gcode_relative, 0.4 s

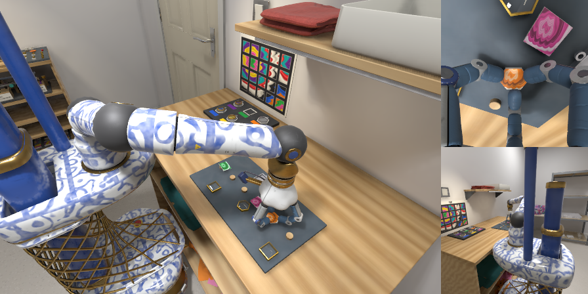R 375 -494 15, 0 0 -100, 100 0 0, 26, tips 0 -22 132, 18 10 132, -18 11 132. Base. Camera 66 -732 556, 42 66 -63, 84 -55 -2

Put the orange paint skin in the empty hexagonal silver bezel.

G91 G1 X0.3 Y1.0 Z9.3 A0.0 B0.0 C0.0 S11.3
M100 (thumb) 0.0 4.4 -1.6
M100 (index) -4.2 -2.0 -2.0
M100 (middle) 3.9 -2.9 -2.1
